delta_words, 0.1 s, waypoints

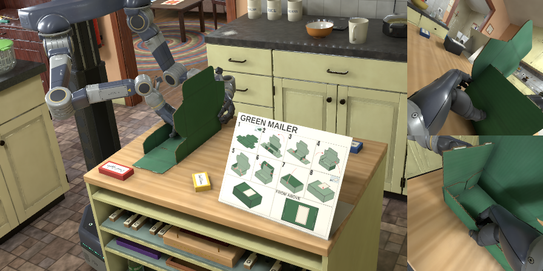R -201 865 1721, -15 96 25, 95 21 -22, 0, tips 18 41 123, 21 54 124, 3 50 123, -11 45 119, -27 53 109. L -42 825 1763, -70 26 -67, -67 10 74, 79, tips 12 -3 125, 20 -97 127, 4 -96 125, -13 -94 122, -27 -92 108. Base. Camera 885, -4 46 89, 100 9 0

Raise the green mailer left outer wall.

R down 8 away 4 tipaway 0t504541474i499478489m502492495r500500500l500500500 L left 9 down 3 near 7 cw 1 open 4t503504499i500499499m500499500r500500500l499497498 B500500500
